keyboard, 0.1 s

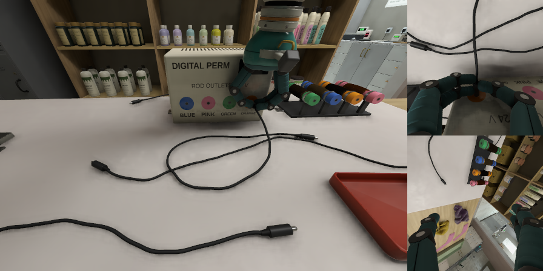R 397 -86 187, 28 70 66, -36 -56 75, 126, tips 0 -75 146, 12 74 147, -12 74 147. L 116 144 312, -2 100 9, -100 -2 2, 3, tips 0 13 129, 12 -7 129, -12 -8 131. Base. Head 11 35. Camera 194, 0 58 81, 100 0 0

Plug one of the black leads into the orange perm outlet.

L> x3 thumb 0 7 5 index 0 -8 3 middle 0 -8 4
